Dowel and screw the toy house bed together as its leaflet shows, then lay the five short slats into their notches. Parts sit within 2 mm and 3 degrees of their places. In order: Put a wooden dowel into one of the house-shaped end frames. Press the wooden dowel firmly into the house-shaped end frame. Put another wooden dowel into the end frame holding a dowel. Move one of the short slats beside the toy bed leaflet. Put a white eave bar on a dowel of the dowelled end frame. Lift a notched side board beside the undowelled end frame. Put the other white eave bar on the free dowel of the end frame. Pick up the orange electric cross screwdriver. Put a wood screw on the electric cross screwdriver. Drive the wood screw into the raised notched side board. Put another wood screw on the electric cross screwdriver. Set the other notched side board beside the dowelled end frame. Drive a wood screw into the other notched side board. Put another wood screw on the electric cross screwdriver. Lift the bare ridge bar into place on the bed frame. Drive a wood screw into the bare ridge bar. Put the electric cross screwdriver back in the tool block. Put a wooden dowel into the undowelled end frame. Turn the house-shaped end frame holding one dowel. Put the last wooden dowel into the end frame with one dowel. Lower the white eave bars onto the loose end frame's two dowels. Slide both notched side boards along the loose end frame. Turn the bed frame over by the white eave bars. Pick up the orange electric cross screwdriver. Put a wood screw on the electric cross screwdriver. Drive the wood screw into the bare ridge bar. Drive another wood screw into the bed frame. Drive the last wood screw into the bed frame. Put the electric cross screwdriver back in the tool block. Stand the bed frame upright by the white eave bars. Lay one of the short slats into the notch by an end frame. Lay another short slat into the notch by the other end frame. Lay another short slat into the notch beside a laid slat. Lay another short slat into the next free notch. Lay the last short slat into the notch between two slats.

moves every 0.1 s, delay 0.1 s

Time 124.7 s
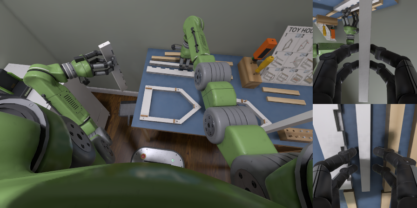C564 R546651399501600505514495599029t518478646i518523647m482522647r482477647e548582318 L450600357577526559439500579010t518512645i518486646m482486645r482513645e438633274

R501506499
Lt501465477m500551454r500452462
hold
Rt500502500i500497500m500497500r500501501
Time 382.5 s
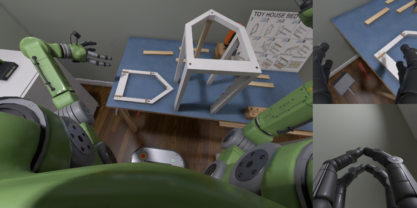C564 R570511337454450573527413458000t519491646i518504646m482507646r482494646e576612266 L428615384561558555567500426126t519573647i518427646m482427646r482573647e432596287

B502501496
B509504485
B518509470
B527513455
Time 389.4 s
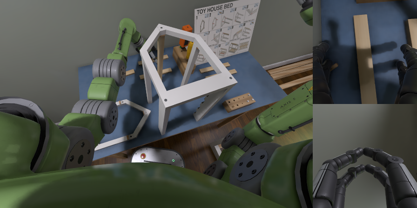C564 R570510336454450573527413458000t519491646i518504646m482507646r482494645e576611266 L499647410553584510519500402126t519573647i518427646m482427646r482573647e459585327

L495500495
L497499497
hold
hold
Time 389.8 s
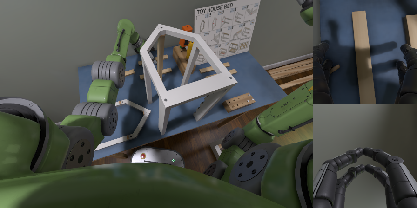C564 R570510336454450573527413458000t519491646i518504646m482507646r482494645e576611266 L497647409553584510519500402126t519573647i518427646m482427646r482573647e458587326

hold
hold
hold
hold
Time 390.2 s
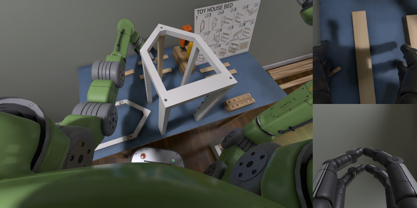C564 R570510336454450573527413458000t519491646i518504646m482507646r482494645e576611266 L497647409553584510519500402126t519573647i518427646m482427646r482573647e458586326

L499498498499499500500
Rr500504499 L499497497498497500500
L498497497498497500500
L498498496497496499500
L497497496497495499500
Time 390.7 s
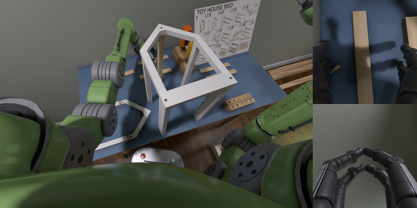C564 R570510336454450573527413458000t519491646i518504646m482507646r482494646e576611266 L497647408553584510523497403126t519573647i518427646m482427646r482573647e458586325

L497496495496495499500
Ri500497499 L497496495495494499500
L497496495496494498500
L495497494497496499500
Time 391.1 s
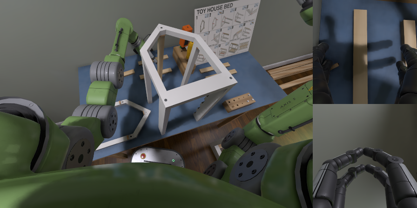C564 R570510336454450573527413458000t519491646i518504646m482507646r482494646e576611266 L496646407553584509530491405126t519573647i518427646m482427646r482573647e458586324

Ri500497498 L494498492498497499500
L493499492
L493500491499500500500
L493499492
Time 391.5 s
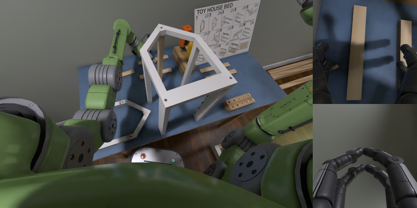C564 R570510336454450573527413458000t519491646i518504646m482507646r482494646e576611266 L493645404554583510535488407126t519573647i518427646m482427646r482573647e456587321

L493499492
L493499492
L493499492
L493499492
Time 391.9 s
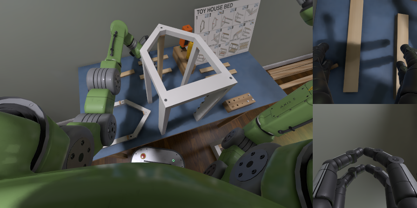C564 R570510337454450573527413458000t519491646i518504646m482507646r482494646e576611266 L490645401554584509534488407126t519573647i518427646m482427646r482573647e454588318

L494499493
L495500494
Ri500496499 L495499494
L496499495
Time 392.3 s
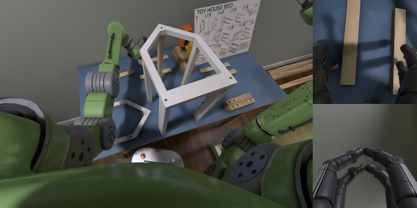C564 R570510337454450573527413458000t519491646i518504646m482507646r482494646e576611266 L488645399554584509534488407126t519573647i518427646m482427646r482573647e454589316

L496499495
L497500496
L498499497
hold
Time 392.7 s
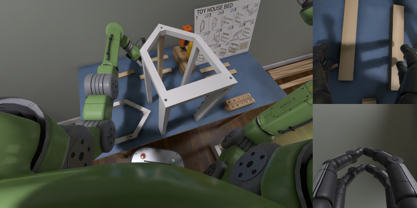C564 R570510337454450573527413458000t519491646i518504646m482507646r482494646e576611266 L486645397554584509534488407126t519573647i518427646m482427646r482573647e453590314

hold
hold
hold
hold
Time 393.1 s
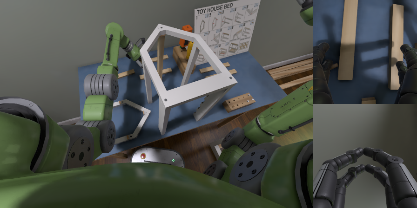C564 R570510337454450573527413458000t519491646i518504646m482507646r482494646e576611266 L486645397554584509534488407126t519573647i518427646m482427646r482573647e453590314

hold
L498500499
L496500498e498505499
L495499497
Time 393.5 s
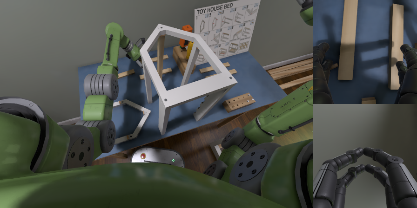C564 R570510337454450573527413458000t519491646i518504646m482507646r482494646e576611266 L486645397554584509534488407126t519573647i518427646m482427646r482573647e453590314

L494499497
L494498497
L495499496
Rr500503498 L495499496
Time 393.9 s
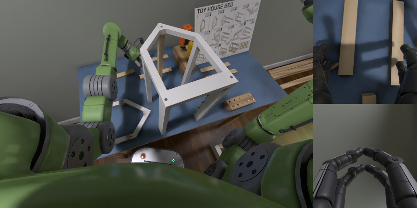C564 R570509337454450573527413458000t519491646i518504646m482507646r482494646e576610267 L483644396554584509534488407126t519573647i518427646m482427646r482573647e452590313

L495500496
L495500496
Rr500503499 L496499496
L497499497
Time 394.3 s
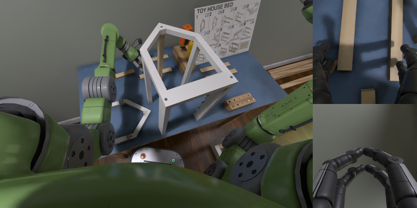C564 R570509337454450573527413458000t519491646i518504646m482507646r482494645e576610267 L481644394554584509534488407126t519573647i518427646m482427646r482573647e451591312

Le499506499
L501499501
L504499503
L508499505
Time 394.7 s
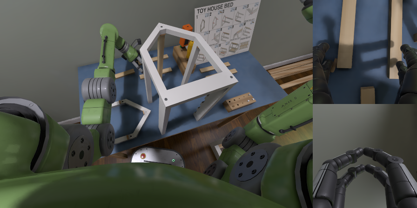C564 R570509337454450573527413458000t519491646i518504646m482507646r482493646e576610267 L481644394554584509534487407126t519573647i518427646m482427646r482573647e451592312

L511499505
L513499503
Rr500504499 L514499501
L512500498
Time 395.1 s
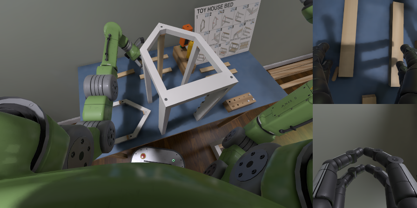C564 R570509337454450573527413458000t519491646i518504646m482507646r482493646e576610266 L485644397554584508534487407126t519573647i518427646m482427646r482573647e453591314

L508499496
L504499496
hold
hold
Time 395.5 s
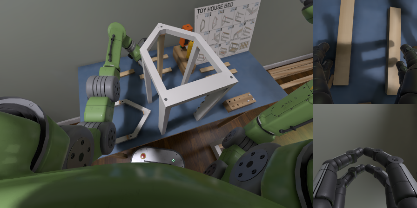C564 R570509337454450573527413458000t519491646i518504646m482507646r482494646e576610267 L489644396554584509534488407126t519573647i518427646m482427646r482573647e454591313

hold
L498499497
L496499495
L494500494
L493500495
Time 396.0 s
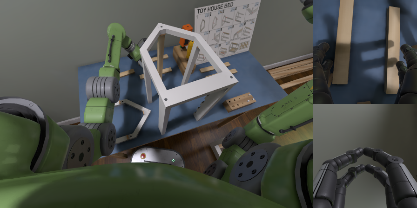C564 R570509337454450573527413458000t519491646i518504646m482507646r482494646e576610266 L489644395554584509534488407126t519573647i518427646m482427646r482573647e454592312

L492499496
L492499496
L492500497
L492499497
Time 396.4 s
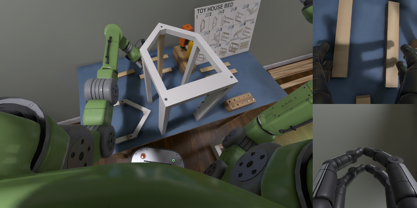C564 R570509337454450573527413458000t519491646i518504646m482507646r482494646e576610267 L485644393554584509534488407126t519573647i518427646m482427646r482573647e453592311

L492499496
L492499496
L492500496
L493499496
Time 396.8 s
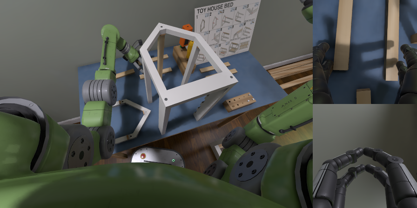C564 R570509337454450573527413458000t519491646i518504646m482507646r482494646e576610267 L482644392554584509534488407126t519573647i518427646m482427646r482573647e451592310

L493499496
L493499496
L494500495
L494499495
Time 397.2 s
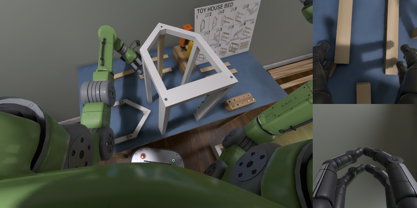C564 R570509337454450573527413458000t519491646i518504646m482507646r482494646e576610267 L479644391554584509534488407126t519573647i518427646m482427646r482573647e450593308

L494499496
L495500497
L496500497
L497499498
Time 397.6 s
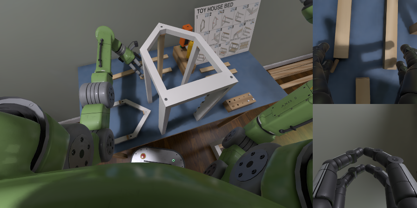C564 R570509337454450573527413458000t519491646i518504646m482507646r482494646e576610267 L477644390554584509534488407126t519573647i518427646m482427646r482573647e449593307

L500499500
L504498503
L505494505
L504488507
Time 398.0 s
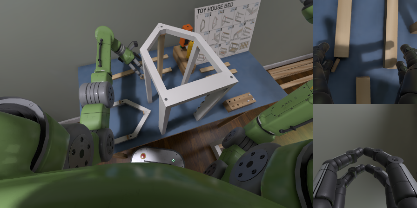C564 R570509337454450573527413458000t519491646i518504646m482507646r482494646e576610267 L477644390554584509534488407126t519573647i518427646m482427646r482573647e449593308

L499481508
L494479507
L494486504
Rr500503498
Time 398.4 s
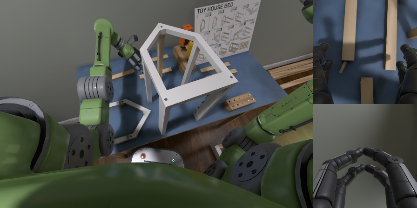C564 R570509337454450573527413458000t519491646i518504646m482507646r482494646e576610267 L476636394554584509534488407126t519573647i518427646m482427646r482573647e449587312

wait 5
Lt500501500
Li500499501m500499501
Lr500501500
Lm500499500
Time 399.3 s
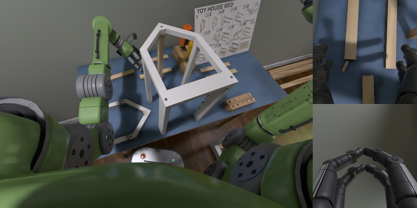C564 R570509337454450573527413458000t519491646i518504646m482507646r482494645e576610267 L476636394554584509534487407126t519574647i518425647m482426647r482574647e449587312

hold
hold
hold
L500491499502503501500t500497500i500503500m500503500r500497500
L500484498505508502500t500492500i500509500m500509500r500491500
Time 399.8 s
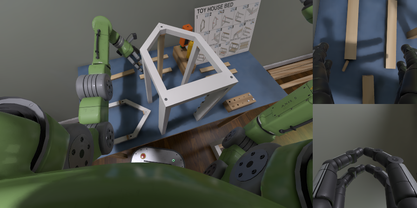C564 R570509337454450573527413458000t519491646i518504646m482507646r482494645e576610267 L476636394554584508534488407126t519574647i518426647m482426646r482574647e449587312

L500485496509516505500t500489500i500511499m500512500r500488500
L499491494512523507500t500489500i500510499m500511500r500489500
L498493493514526507500t500492499i500510499m500511499r500490499
L497494492514527507500t500494500i500511500m500511500r500489500
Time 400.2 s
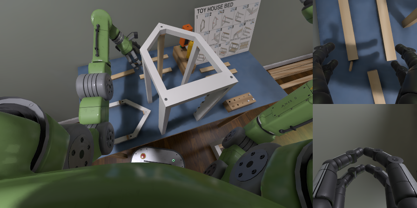C564 R570509337454450573527413458000t519491646i518504646m482507646r482494645e576610267 L476631393549587507508504400107t519561647i518439647m482439647r482561647e449586311

L496495492513527508500t500495500i500512500m500512500r500489500
L496496493512528508500t500494500i500512500m500513499r500488500
L495497494511528507500t500493500i500512497m500512496r500489497
L494497495511528507500t500492500i500512492m500512490r500489493
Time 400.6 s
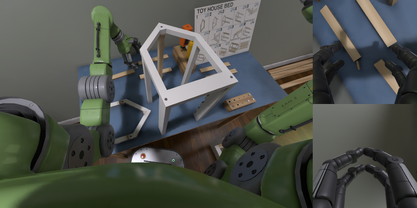C564 R570509337454450573527413458000t519491646i518504646m482507646r482494645e576610267 L473629389542591505461523411083t519553647i518454646m482456645r482546646e451588310

L494497496511528507500t500492500i500513486m500513485r500488486
Rr500504499 L494497496510529507500t500491497i500511487m500511488r500488487
L493498498510529507500t500491493i500510491m500511493r500489490
Rm500496499 L493498499510529507500t500491490i500510496m500510498r500490496
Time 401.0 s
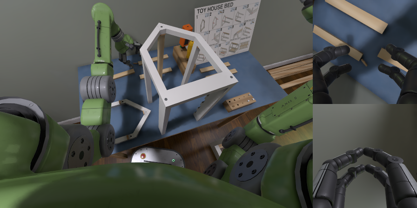C564 R570509337454450573527413458000t519491646i518504646m482507646r482494646e576610267 L471628388535594504429530436059t519543645i518468633m482469632r482532633e451588311

L493498500509529507500t500488487i500509499m500511500r500491499
L494499501508529507500t500489490i500511500m500505500r500489500
Rm500496498 L494499502507529507500t500491494i500505500m500505500r500495500
L493499503507530507500t500494498i500505500m500504500r500495500
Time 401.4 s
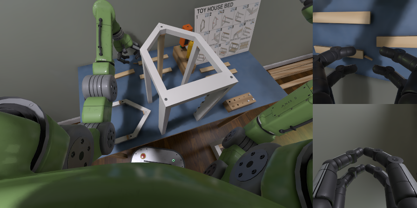C564 R570509337454450573527413458000t519491646i518504646m482507646r482494646e576610267 L467628389526597503405526483032t518528631i518481631m482479631r482520631e452589313

L493499504507530506500t500495500
L494499504506530506500t500494500
L494499506505530506500t500493500
L494500507505530506500t500494500
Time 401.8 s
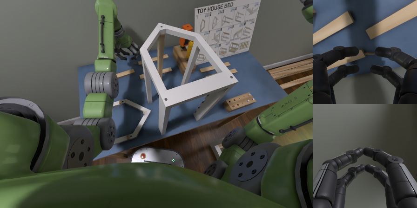C564 R570509337454450573527413458000t519491646i518504646m482507646r482494646e576610267 L465628391519598501405518524024t518523631i518483631m482483631r482518631e453590316

L495500507505530506500t500499499i500503499m500503499r500497499e503496508
L495501507504530506500t500496497i500509496m500509496r500491496
L496501508503530506500t500499499i500502499m500502499r500498499
L497502509503530506500t500498501i500498501m500497501r500502501
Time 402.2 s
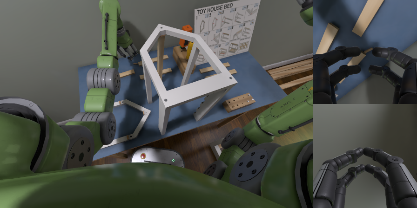C564 R570510336454450573527413458000t519491646i518504646m482507646r482494646e576611266 L462630395511599500424508564014t518518629i518487629m482488629r482513629e454589320

Rr500503498 L497501510503531506500i500495502
L498502509502531506500
L499502509501530506500
Rm500497499 L499503508501529506500
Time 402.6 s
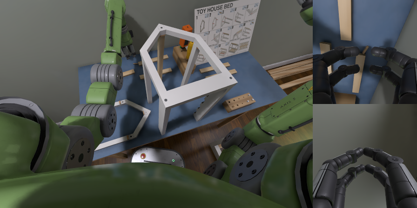C564 R570510336454450573527413458000t519491646i518504646m482506646r482493646e576611266 L461631400501600499466501594017t518517631i518484630m482483631r482517631e457589326

L499503506501527505500
L500504503500523504500
L500507501500516503500
L500510500500510502500
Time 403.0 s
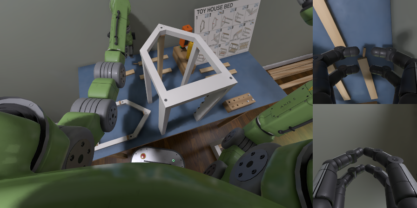C564 R570510336454450573527413458000t519491646i518504646m482507646r482493645e576611266 L461633402496600499497500600018t518517631i518483630m482483631r482517631e458590328

L500507499500505501500
hold
hold
hold
L499506499
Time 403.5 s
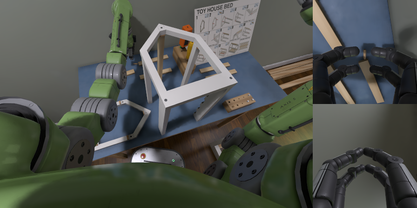C564 R570510336454450573527413458000t519491646i518504646m482507646r482493645e576611266 L461635402494600500504500600018t518517631i518483630m482483631r482517631e459592328

L499514499501500499500
L499517499
Rr500504499 L499517499
L500515499
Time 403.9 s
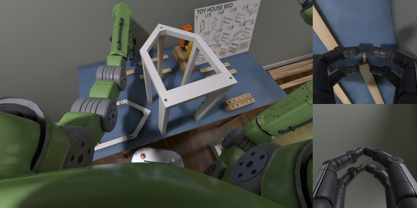C564 R570510336454450573527413458000t519491646i518504646m482507646r482493645e576611266 L461641402495600500504500600018t518517631i518483630m482483631r482517631e459595327

L500514498
L500510498
L500507499
hold
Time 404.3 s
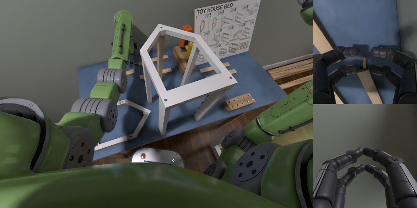C564 R570510336454450573527413458000t519491646i518504646m482507646r482494646e576611266 L461647402495600500504500600018t518517631i518483630m482483631r482517631e459597326

hold
hold
L500500498
hold
L499504499
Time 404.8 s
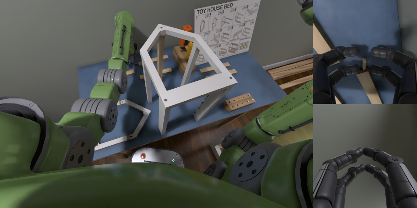C564 R570510336454450573527413458000t519491646i518504646m482507646r482494646e576611266 L461648402495600501504500600018t518517631i518483630m482483631r482517631e459597326

L499507499499500500500
L499508498
L500506499
L500505499
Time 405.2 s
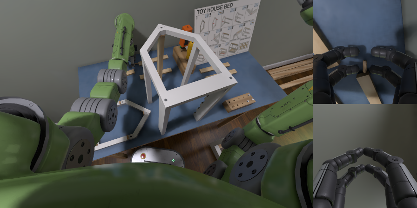C564 R570510336454450573527413458000t519491646i518504646m482507646r482494646e576611266 L461650402495600499504501600018t518517631i518483630m482483631r482517631e458597326

L500503499
Ri500497498 L500502499
hold
hold
